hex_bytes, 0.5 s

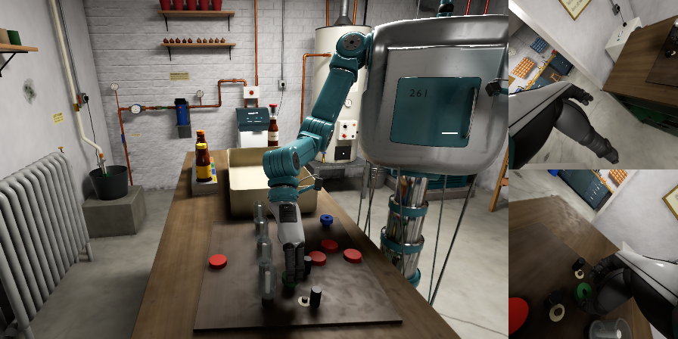R 72 397 493, 0 100 0, -1 0 -100, 42, tips 16 19 124, 24 77 125, 6 76 125. L 508 193 475, 0 100 0, 37 0 93, 96, tips 15 12 123, 21 -106 124, 4 -106 125. Base. Camera 453, -1 34 94, 100 1 0

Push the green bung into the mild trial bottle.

7FE7FA8D580080080099E7F07C98138007FA8048007FD80F800800800800800800000800800800800800800800800800800800800
